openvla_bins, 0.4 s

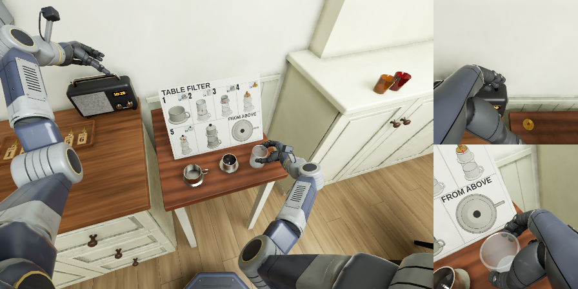R 179 36 809, -71 14 69, 41 -71 57, 57, tips 15 11 124, 24 83 125, 6 83 125, -9 40 60, -21 40 54. L -383 -272 671, 60 18 78, 49 68 -54, 96, tips 15 12 123, 21 -106 124, 4 -106 125, -13 -107 122, -28 -104 102. Base. Camera 729, 0 -62 -78

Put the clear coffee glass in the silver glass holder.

110 109 96 128 121 118 109 128 128 128 128 128 128 128 128 128 127 129 127 128 129 127 128 128 128 128 128 128 255 128 128 128 128 128 128 128 128 128 128 128 128 128 128 128 128 128 128
